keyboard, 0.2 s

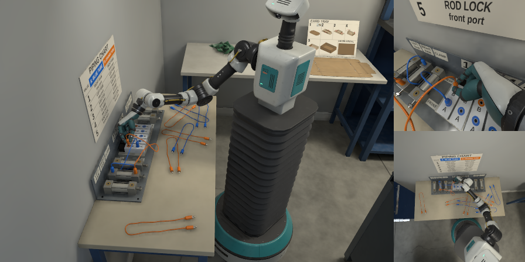R -313 923 1108, 14 80 -59, -99 6 -15, 0, tips 20 37 124, 18 59 126, 6 45 62, -10 43 56, -22 42 51. Base. Camera 1864, 1 61 79, 100 -2 0

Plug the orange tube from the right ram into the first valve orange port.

> thumb -1 0 1
